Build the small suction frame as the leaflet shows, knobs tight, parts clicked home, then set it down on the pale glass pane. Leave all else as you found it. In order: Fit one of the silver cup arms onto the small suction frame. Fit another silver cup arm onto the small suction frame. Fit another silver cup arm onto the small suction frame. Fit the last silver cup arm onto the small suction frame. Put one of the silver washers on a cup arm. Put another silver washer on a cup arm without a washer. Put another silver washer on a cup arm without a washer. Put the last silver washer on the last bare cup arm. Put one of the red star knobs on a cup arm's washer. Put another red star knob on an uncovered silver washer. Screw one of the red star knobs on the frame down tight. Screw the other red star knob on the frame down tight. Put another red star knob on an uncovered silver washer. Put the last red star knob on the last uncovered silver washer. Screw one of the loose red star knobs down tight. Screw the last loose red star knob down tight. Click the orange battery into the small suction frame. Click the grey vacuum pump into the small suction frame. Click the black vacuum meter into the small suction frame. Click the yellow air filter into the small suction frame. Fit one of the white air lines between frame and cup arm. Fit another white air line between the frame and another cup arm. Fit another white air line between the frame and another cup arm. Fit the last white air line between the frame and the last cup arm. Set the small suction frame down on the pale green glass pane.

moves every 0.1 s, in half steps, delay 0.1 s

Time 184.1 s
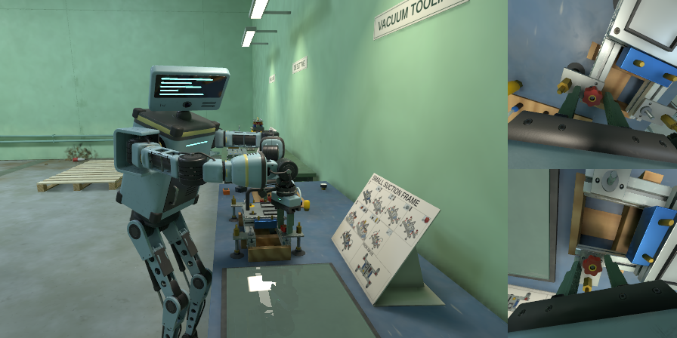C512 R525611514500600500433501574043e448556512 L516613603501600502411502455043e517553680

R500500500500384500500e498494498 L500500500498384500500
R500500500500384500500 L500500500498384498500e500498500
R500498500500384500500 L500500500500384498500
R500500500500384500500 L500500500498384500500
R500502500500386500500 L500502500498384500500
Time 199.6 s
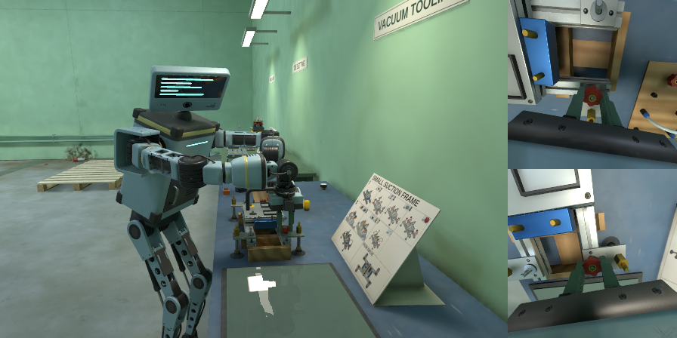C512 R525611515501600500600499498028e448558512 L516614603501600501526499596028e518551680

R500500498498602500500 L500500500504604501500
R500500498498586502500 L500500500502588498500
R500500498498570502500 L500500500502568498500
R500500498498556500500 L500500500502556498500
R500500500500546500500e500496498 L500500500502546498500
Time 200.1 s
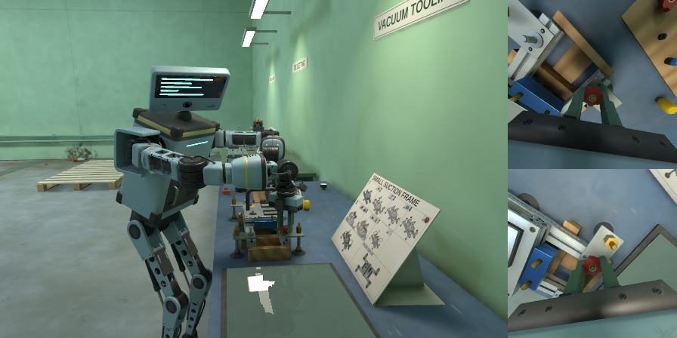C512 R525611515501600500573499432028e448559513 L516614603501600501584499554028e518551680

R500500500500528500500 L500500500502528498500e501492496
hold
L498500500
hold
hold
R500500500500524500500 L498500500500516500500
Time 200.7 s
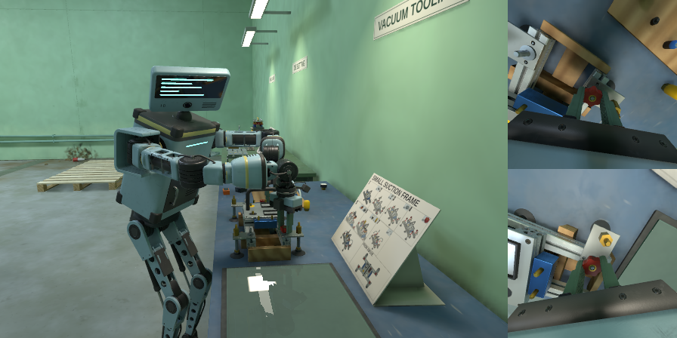C512 R525611514500600500566499425028e448558512 L516614603501600502589498545028e518550679

R500500500500540500500 L498500500500526500500
R500500500500532500500 L498500502500522500500
hold
hold
R500500500500504500516 L498500500502504500517
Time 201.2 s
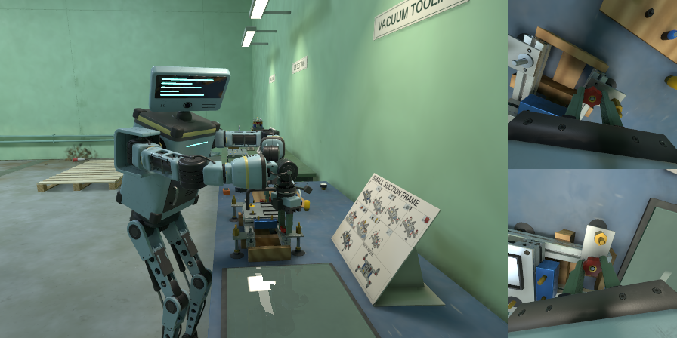C512 R525611514500600500552500415030e448559512 L516614603501600501594498535029e518550680

hold
hold
hold
R500496500 L500498500
R500472500500496500500 L500478500500498500500
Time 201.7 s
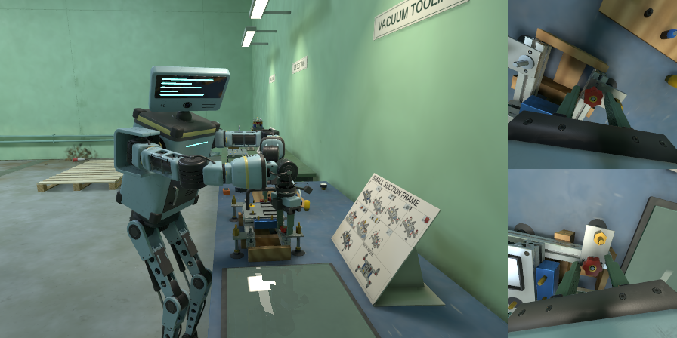C512 R525611514500600500551500414046e448558512 L516613603501600502594498533046e518550679

R500446500500486500500 L500454500498492500500
R500442500500458500500 L500438500498470500500
R500456500500432500500 L498438502498450502500
R500474500502434500500e504478503 L500458500498448502500
R500488500502450502500 L500480500498458502500
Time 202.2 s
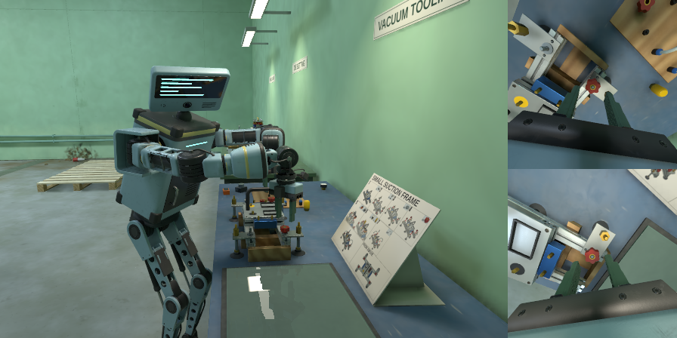C512 R525599515500600500581500441046e448552512 L516600603501600500580499560046e517544680

R502496500500472500500 L500494498500478500500
R500500500500490500500 L500500500500494500500
hold
hold
L498500500500500500500
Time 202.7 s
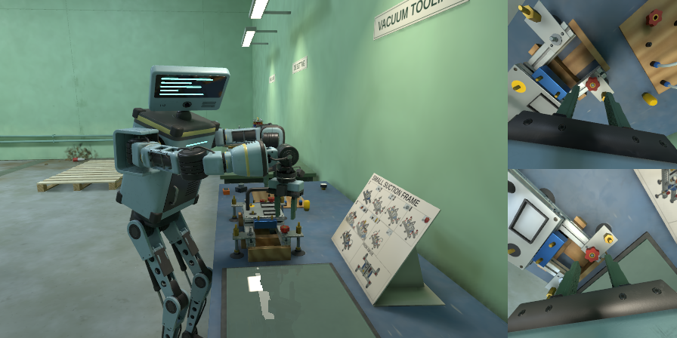C512 R525599514500600500588500452046e448551513 L516599603501600500573500568046e517543681

B499503502
B497508506
L502500502 B494514510
B491520514
B490525518
B488528521
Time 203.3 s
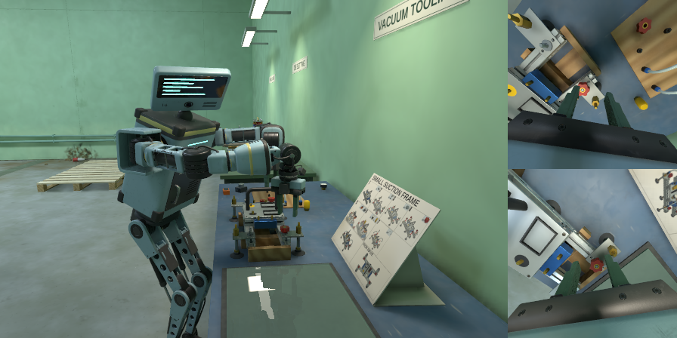C512 R529599526500600500589500455046e453551524 L517599614501600500571500571046e515543695

B487531523
B486534525
B485535526
B484535526
B485534525
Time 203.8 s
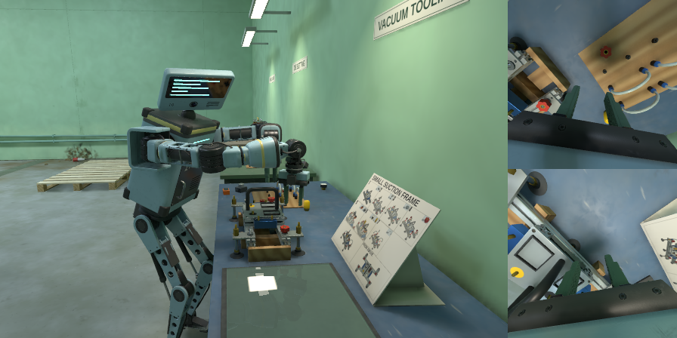C512 R537599558500600500593500463046e462551550 L517599645500600500564500577046e508543725

B486533524
B487531523
B488527520
B490523517
B493518514
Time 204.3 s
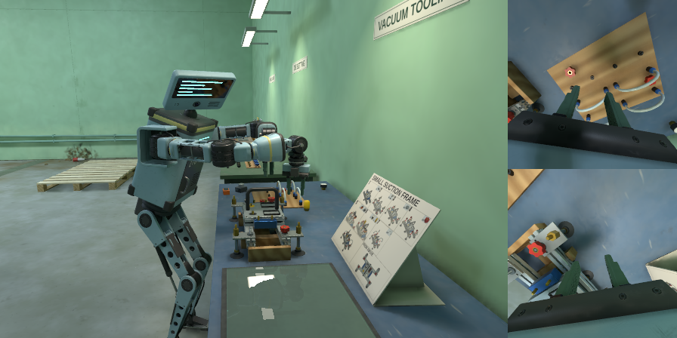C512 R542599589500600500596500472046e468551572 L515599674500600500557500582046e499543751

B495513510
B497507505
hold
hold
hold
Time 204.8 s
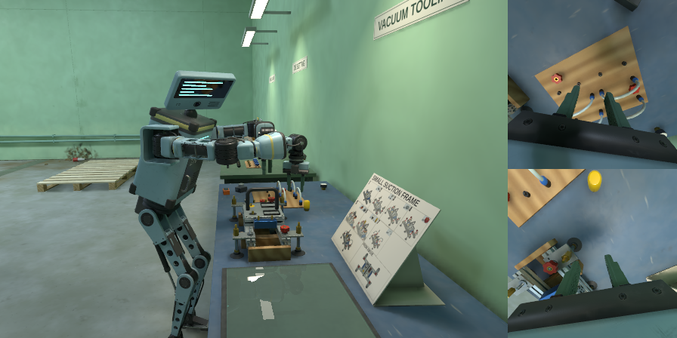C512 R543599598500600500597500474046e469551577 L514599681501600500555500583046e497543757

hold
hold
hold
hold
hold
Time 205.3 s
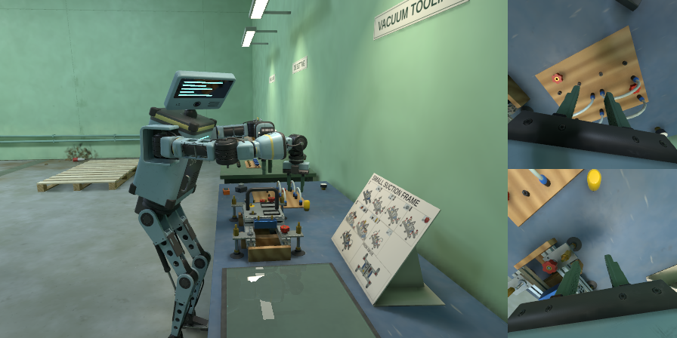C512 R543599597500600500597500474046e469551577 L514599681500600500555500583046e497543757

R487502522500482500500 L517508520500484500500
R473504546500462500500 L533514539500464500500
R462508560500442500500 L544520554500442502500
R459510565500426500500 L550522559500426502500
R459516563502418500500e495508493 L550524559500418500500
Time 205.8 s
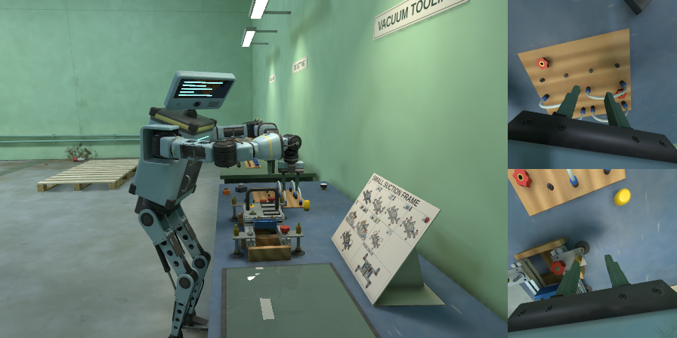C512 R536600609500600500599500515046e468554574 L522603692500600500518500598046e495546764

R462520560502416500500e498506498 L550522559500416500500
R464522556502416500500 L551524561498416500500
R465528554500416502500 L553532563498420500500
R467528553500416500500 L545554552500442500500
R467528553502416500500 L530574534500468500500
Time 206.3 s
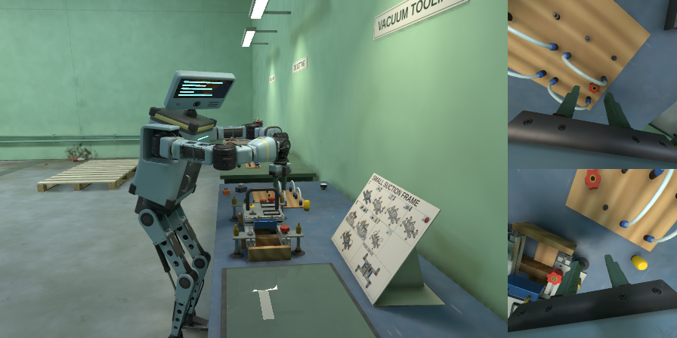C512 R526607625501600500558500581046e468557575 L536612708500600500449500586046e492550772

R467528553502416500500e506510511 L513576515500488500500
R467530555500416500500e507508514 L504558503
R464530556500416500500e509512518 L500530498e501508496
R462532558502416500500e508516522 L500508500
R461534564502416500500e509514526
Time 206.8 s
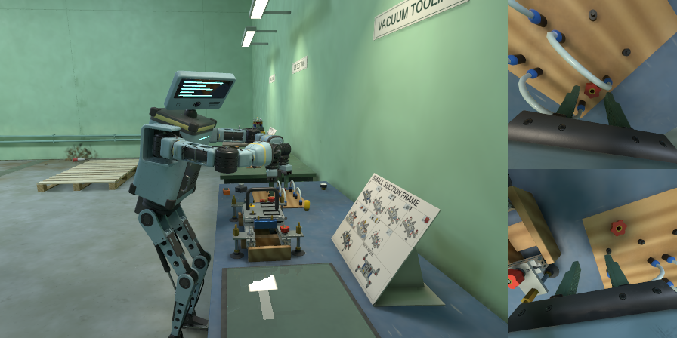C512 R517615640500600500482500598046e469561579 L537625710500600500444500583046e492555771

R458536567500422500500
R462532558500440500500 L500502500
R473522544500460500500
R485514524500480500500
hold
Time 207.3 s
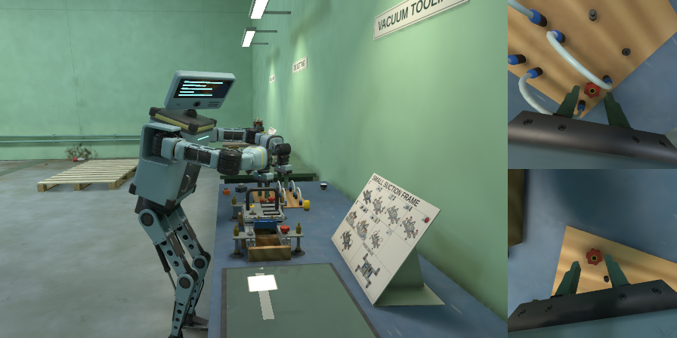C512 R508622653500600500438501578046e471564586 L537625710500600500444500583046e492556771

hold
R500500500
R500502500 L500502500
R500516500 L500516502500498500500
R500532498502502502500 L502532502
R500536498 L502536502
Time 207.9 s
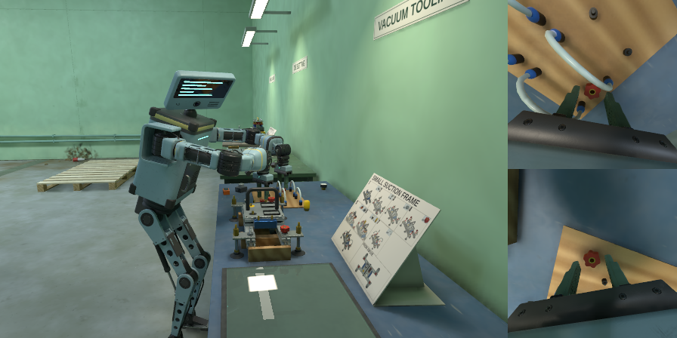C512 R508626653500600500438499579046e471567586 L537628710500600500443500582046e492557771

R502528498500500500500 L502528500
R500516500 L500516500
hold
hold
R500500500500500500460 L500500500500500500460
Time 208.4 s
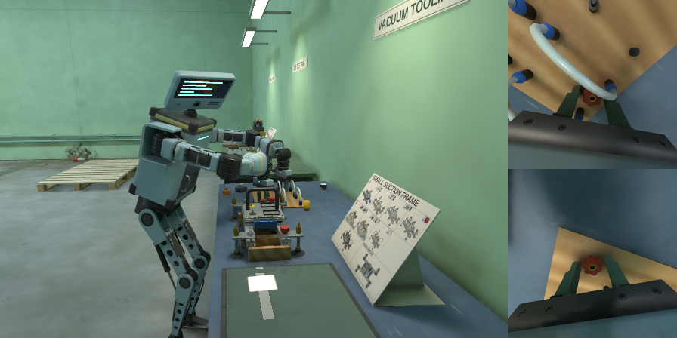C512 R509630653500600500438500579046e471569586 L537632710500600500444500583046e492559770

R500500500500500500460 L500500500500500500460
R500500500500500500463 L500500500500500500461
hold
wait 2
R500476498500496500500 L500476500
R499448496500490500500 L500448500500496500500
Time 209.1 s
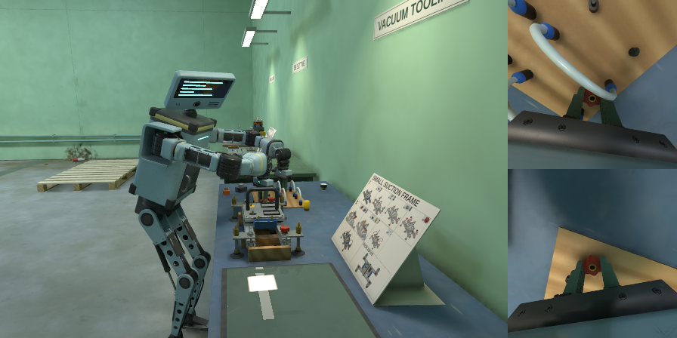C512 R508630653499600500438499578028e471568586 L537632710500600500444500583028e492558771

R493420493500474500500e505452485 L496418499500484500500
R488408489500454500500e504444482 L493406496500470500500
R489406486500436500500e500446482 L491406494500448500500
R489418484500424500500e497454483 L491418494500428502500
R489440486500420500500e495466485 L491438494500420502500
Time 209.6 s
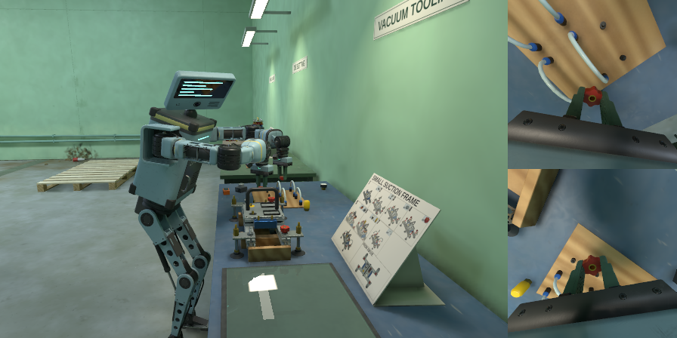C512 R506607650500600500412500548028e471555581 L536609709501600500421501561028e492548773

R489458486500418500500e495478485 L491454494500418502500
R489472486502420500500e493486484 L491468494500418502500
R487482485500424502500e493492484 L491480494500418502500
R489488486500438500500e493492486 L493482495500418500500
R490496490500456500500 L491490494500424500500
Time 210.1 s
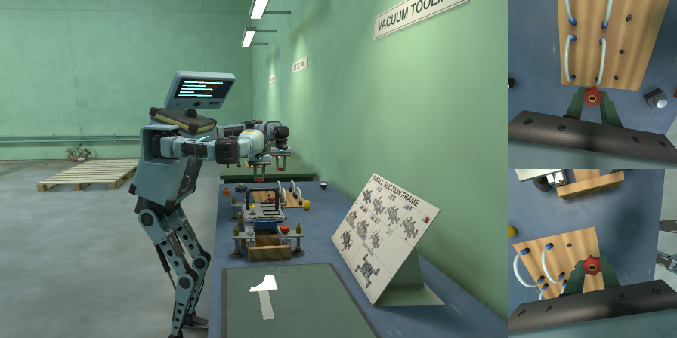C512 R503598646500600500403500476028e469551577 L534599708500600500401500488028e492544773

R495498495500478500500 L491492494500438500500
L493498495500454502500
L496500497500476502500
R500500500500500500500 L498500500500492500500
hold
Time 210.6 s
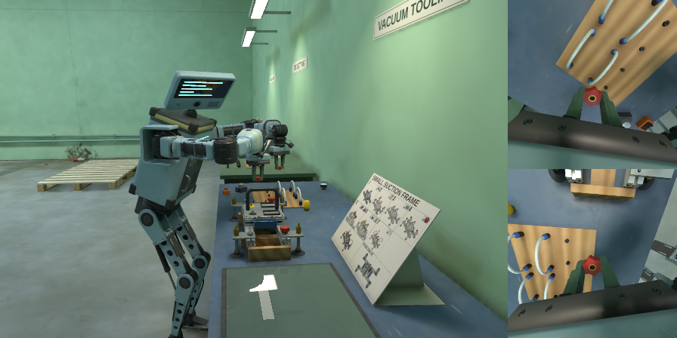C512 R502598645500600500407500462028e469551576 L532598706500600500415500448028e492543772

hold
B500500499
B502497492
B504492479
B507486465
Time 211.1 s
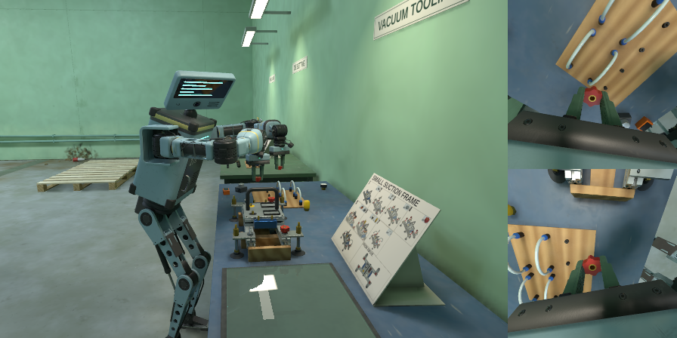C512 R501597643500600500407500464028e466551572 L533598704500600500414500449028e495543768

B510481452
B512478441
B513475433
R500500500 L500500500 B513473429
B513473428
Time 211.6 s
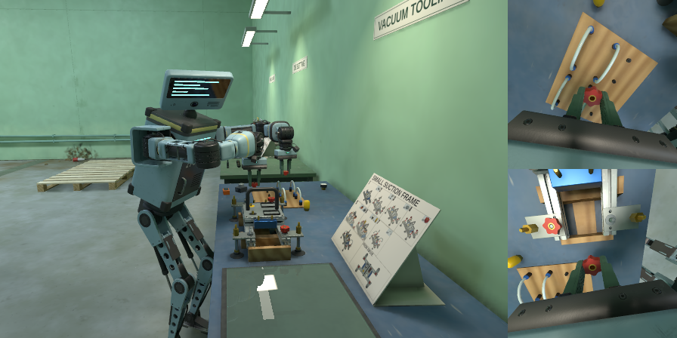C512 R495598608500600500401500484028e444551545 L538598662500600500405500468028e516543730

B513474430
B512476436
B510479445
B508484457
B506489470
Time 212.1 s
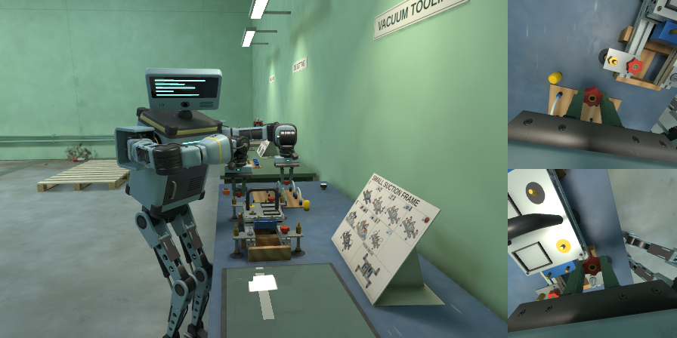C512 R479598571500600501400500508028e416551524 L533598613500600501400500492028e527543688

B503494485
hold
hold
hold
hold
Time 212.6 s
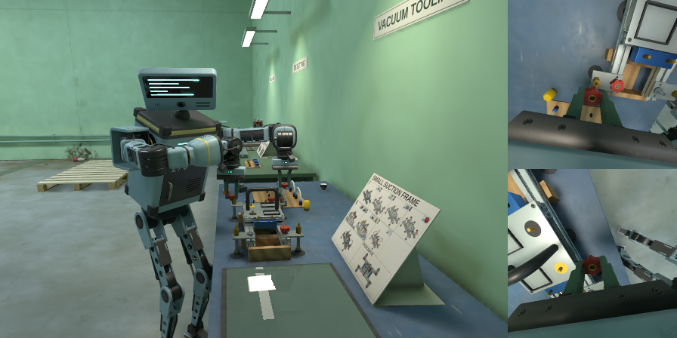C512 R475597566500600500401500512028e413551522 L531598606500600500400500496028e528543683

hold
hold
hold
R500496498 L496500501500498500500
R505482485500496500500 L474504497500488500500
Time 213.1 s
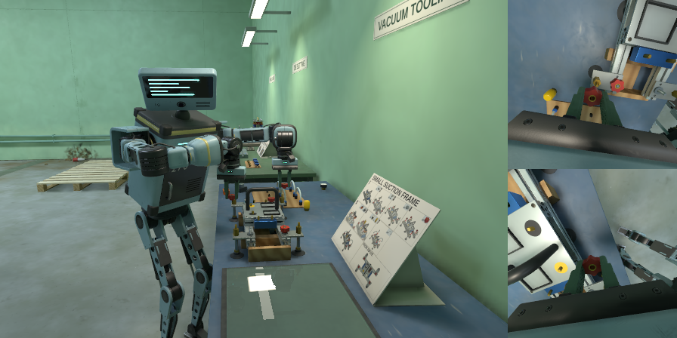C512 R475598566500600500401500512028e412551522 L531598606500600500400500496028e528543683

R513462466500492500500 L450510494500474500500
R518440449500486500500 L422516491500452500500
R523432435500480500500 L406518490500432502500
R527448426500472500500 L402518491500422502500
R530476420500466500500 L406518492500420502500
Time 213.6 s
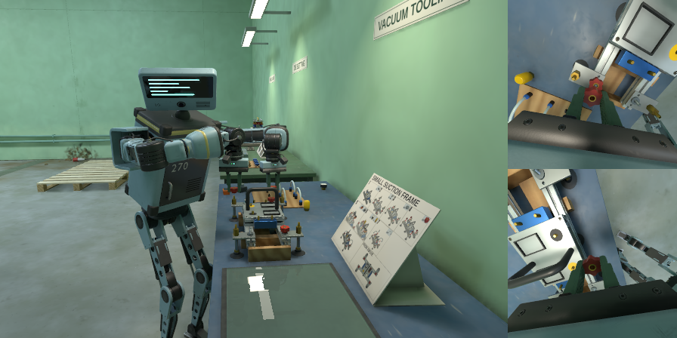C512 R479584554500600501400500499028e411544522 L513601603500600500411500455028e528545678

R533512417498462500500 L404518489502422502500e494500460
R534542413498458500500e504514503 L402518489502426502500
R532560411500458500500e505520503 L418516492500442502500
R532560411500460498500e511522506 L440510494500462500500
R531562414498464498500e520526512 L466508497500482500500
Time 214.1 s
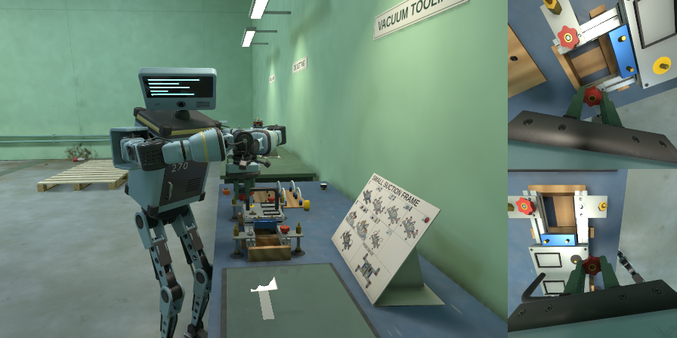C512 R488592530499600501407499463028e413548523 L489606601500600500454500411028e525545668

R533554417498468498500e527520520
R526548432498476500500 L500500500500500502500
R520540451498486500500
R514518472
R504508493498498500500
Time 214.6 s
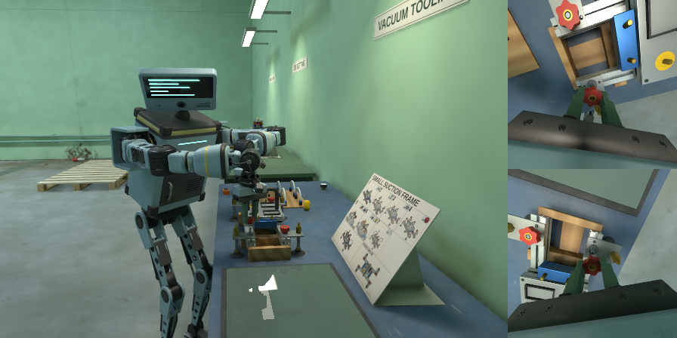C512 R495604512499600501418500443028e420552528 L486606600500600500458500409028e525545667

hold
hold
L500502500
R498504498 L502504500502500498500
R496508497498500498500 L504508499
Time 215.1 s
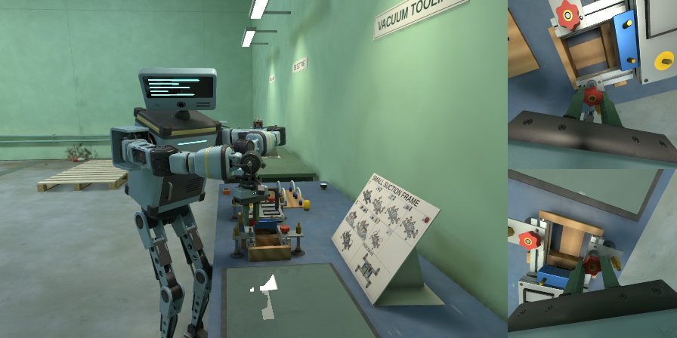C512 R495604512499600500418499443028e420552528 L486606600500600500458500409028e525545667

R496512499 L502510498
R498512500 L500512500
R500510500 L500512500
R502510500 L500510500
R500512500 L500510500
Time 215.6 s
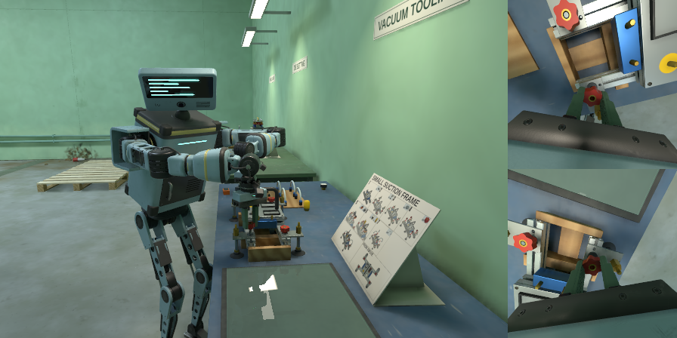C512 R494607511500600499418500443028e419554527 L487609600501600501458501409028e525547666

R500512500 L500512500
R500512500 L500512500
R500510500 L500510500
R500506500 L500508500
R500506500 L500506500
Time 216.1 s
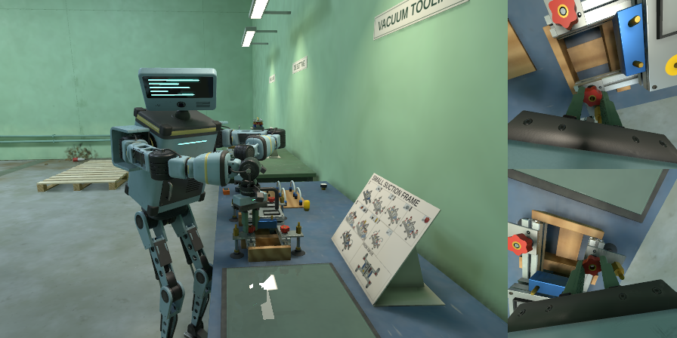C512 R494610511500600499418500443028e419555527 L487612600501600501458501409028e525549666

R500500500 L500500500
hold
hold
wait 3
R500500500500546500500 L500500500500540500500
R500500500500592500500 L500500500500584500500
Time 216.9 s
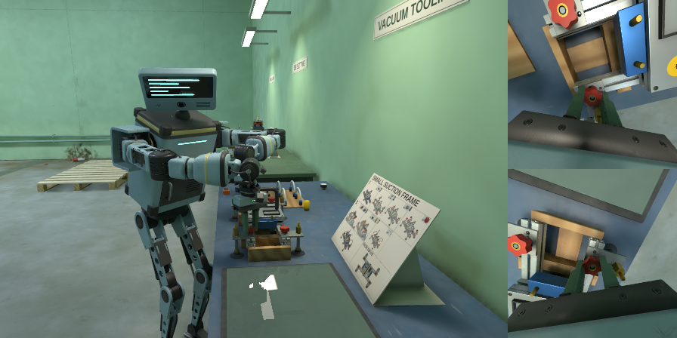C512 R494610511500600499416500446028e419556527 L487612600501600501455501411028e525549666

R500500500498610498500 L500500500500600500500
R500500500498612498500e498500498 L500500500502600500500
R500500500498612498500 L500500500502600500500
R502500500498612498500 L500500500502600500500e500492498
R502500500498612498500 L500500500502600500500
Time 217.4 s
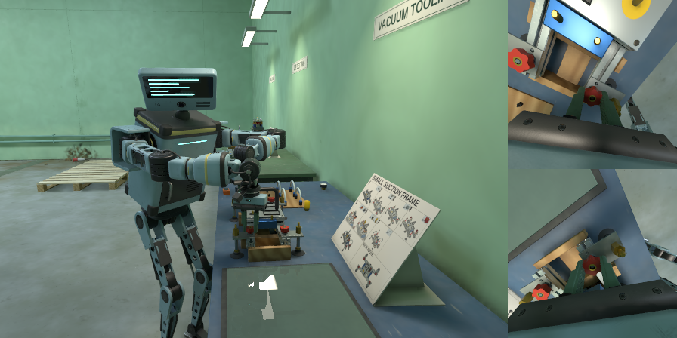C512 R494610511500600499411501545028e419557527 L487613600501600501402501483028e525548666

R502500500498610498500e498500500 L500500500502600500500
R502500500498610498500 L500500500502600500500
R502500500498612498500 L500500500502600500500
R502500500496612497500 L500500500502602500500
R502500500496612497500e496500497 L500500500502602500500e499494496
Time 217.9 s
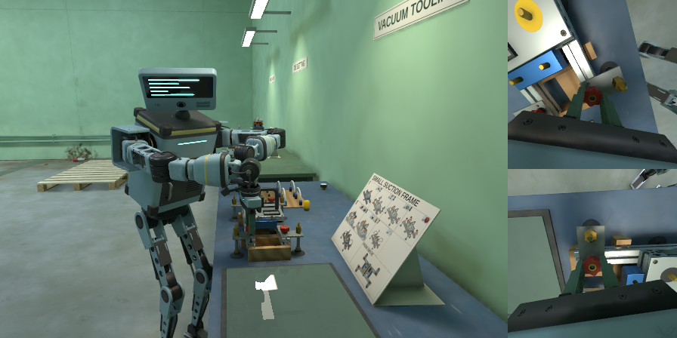C512 R494610512500600499494500600028e419558528 L487613600500600501428500569028e525549666

R502500500498612498500 L500500500502600498500
R502500500498612498500 L500500500502600498500
R502500500498612498500 L500500500502600500500
R502500500498612498500e498500498 L500500500502600500500
R502500500496612497500 L500500500502600498500
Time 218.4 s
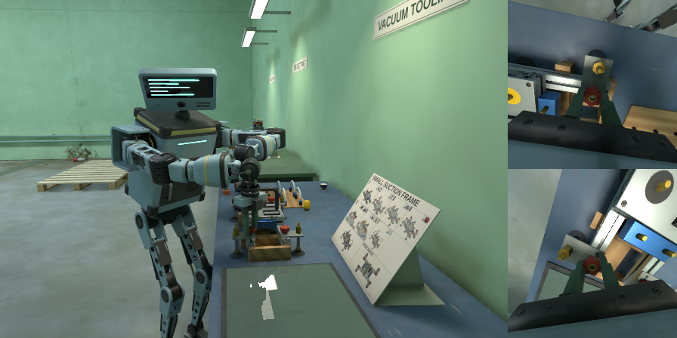C512 R494610512500600500584500554028e419558528 L487613600500600501514499599028e525548666

R500500500496612497500 L500500500502602500500e499492496
R500500500498612498500 L500500500502602500500
R500500500498612498500 L500500500502600498500
R500500500498612498500e502502500 L500500500502600498500
R500500500498610498500 L500500500502600500500
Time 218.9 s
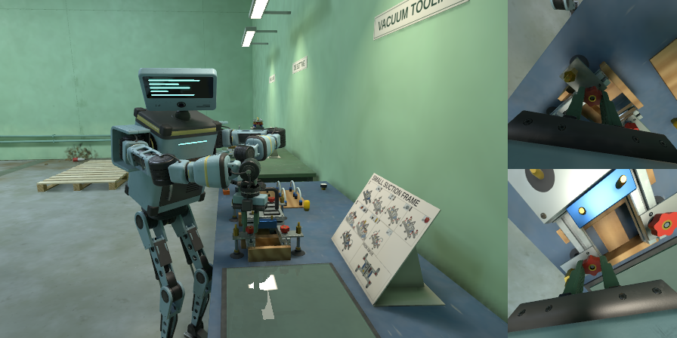C512 R494610512500600499589499454028e419560528 L487613600500600501589499546028e525547666

R500500500498612498500 L500500500502600498500
R500500500498606498500 L500500500502594498500
R500500500498568498500 L500500500502562500500e499494496
R500500500498530500515e498496498 L500500500500528498515
L500500500500510498500
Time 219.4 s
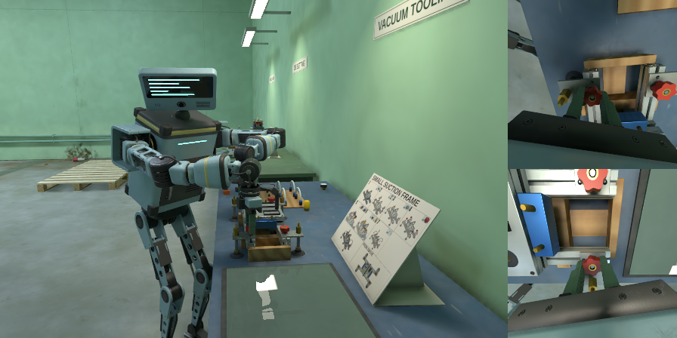C512 R494611512500600499526499403028e419560528 L487613600500600501596500473028e525547666

hold
hold
R500500500500492500500 L500500500500490500500
R500500500500452500500 L500500500500450500500
R500500500500408500500 L500500500500408500500
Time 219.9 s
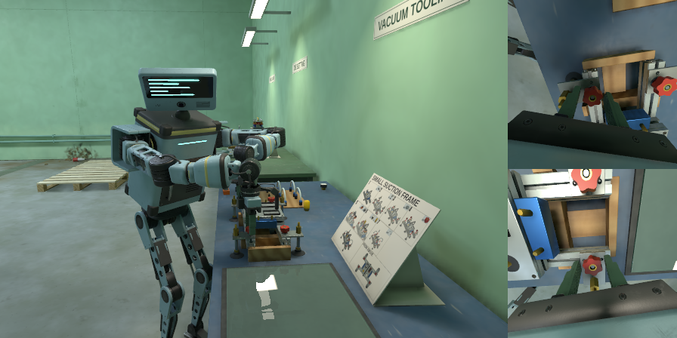C512 R494610512500600499530499405043e419560528 L487613600501600501598499478043e525547666

R500500498500388500500 L500500500500388500500
R500500498502386502500e498490498 L500500500500386500500e498498502
R500500500502384502500 L500500500498384500500
R500498500500384500500 L500500500498384500500
R500500500500384500500 L500500500500384500500
